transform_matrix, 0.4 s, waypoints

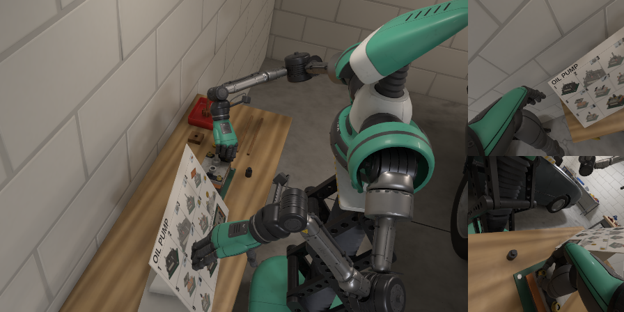R 407 -135 86, 0 0 -100, -45 89 0, 2, tips 18 35 123, 16 62 124, 7 43 68, -10 41 60, -22 40 54. L 373 465 342, 0 0 -100, -100 0 0, 96, tips 15 12 123, 21 -106 124, 4 -106 125, -13 -107 122, -28 -104 102. Base. Camera 390 1023 1132, 0 -74 -67, -99 -9 11
right matrix: -0.891 -0.453 0.000 0.407 -0.453 0.891 0.004 -0.135 -0.001 0.003 -1.000 0.086; gripper: 0.002; thumb: 0.018 0.035 0.123; index: 0.016 0.062 0.124; middle: 0.007 0.043 0.068; ring: -0.010 0.041 0.060; little: -0.022 0.040 0.054
left matrix: -0.001 -1.000 0.001 0.373 -1.000 0.001 0.001 0.465 -0.001 -0.001 -1.000 0.342; gripper: 0.096; thumb: 0.015 0.012 0.123; index: 0.021 -0.106 0.124; middle: 0.004 -0.106 0.125; ring: -0.013 -0.107 0.122; little: -0.028 -0.104 0.102
base: 0.000 0.000 0.000

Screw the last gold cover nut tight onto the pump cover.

right matrix: -0.865 -0.503 0.000 0.407 -0.503 0.864 -0.002 -0.135 0.001 -0.002 -1.000 0.086; gripper: 0.000; thumb: 0.017 0.053 0.117; index: 0.018 0.047 0.119; middle: 0.006 0.043 0.069; ring: -0.010 0.041 0.061; little: -0.020 0.039 0.055
left matrix: -0.001 -1.000 0.001 0.373 -1.000 0.001 0.001 0.466 -0.001 -0.001 -1.000 0.342
